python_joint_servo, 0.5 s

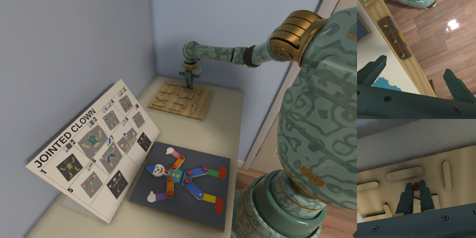R joints -39 37 62 88 88 -111 -49, 79 -686 45, -5 -5 -100, -62 78 -1, 13. L joints 106 32 -111 115 -114 86 -124, 412 119 178, 0 0 -100, 0 100 0, 110. Torso joints 337. Base. Camera 596 7 603, -39 -61 -69, -85 53 1
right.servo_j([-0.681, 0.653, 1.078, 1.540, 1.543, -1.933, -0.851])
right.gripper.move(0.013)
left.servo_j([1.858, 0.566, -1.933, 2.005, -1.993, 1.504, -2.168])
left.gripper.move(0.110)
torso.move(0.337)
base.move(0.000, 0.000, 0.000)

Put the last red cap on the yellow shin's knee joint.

right.servo_j([-0.760, 0.637, 1.027, 1.845, 1.648, -2.035, -0.525])
right.gripper.move(0.000)
